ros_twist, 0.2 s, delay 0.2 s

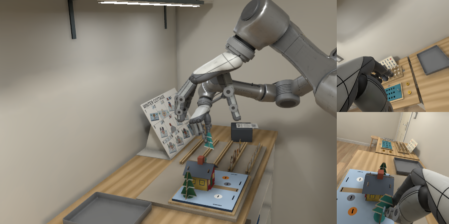R 613 -350 965, -25 24 -94, 61 79 4, 0, tips 17 42 134, 18 57 136, 7 47 72, -11 45 64. L 589 251 1249, 0 0 -100, -100 0 0, 104, tips 9 10 133, 25 -112 135, 6 -113 135, -11 -113 131. Base. Camera 574 996 1465, 14 -95 -27, -99 -13 -3

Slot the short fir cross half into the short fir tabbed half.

right_twist: {linear: {x: 0.026, y: 0.066, z: -0.059}, angular: {x: 0.01, y: -0.03, z: 0.65}}
right_gripper: {position: 0.000}
right_thumb: {thumb_x: 0.000, thumb_y: 0.000, thumb_z: 0.000}
right_index: {index_x: 0.000, index_y: 0.000, index_z: 0.000}
right_middle: {middle_x: 0.000, middle_y: 0.000, middle_z: 0.000}
right_ring: {ring_x: 0.000, ring_y: 0.000, ring_z: 0.000}
left_twist: {linear: {x: 0.001, y: 0.002, z: -0.001}, angular: {x: 0.00, y: 0.00, z: 0.00}}
left_gripper: {position: 0.104}
left_thumb: {thumb_x: 0.000, thumb_y: 0.000, thumb_z: 0.000}
left_index: {index_x: 0.000, index_y: 0.000, index_z: 0.000}
left_middle: {middle_x: 0.000, middle_y: 0.000, middle_z: 0.000}
left_ring: {ring_x: 0.000, ring_y: 0.000, ring_z: 0.000}
cmd_vel: {linear: {x: 0.000, y: 0.000}, angular: {z: 0.00}}
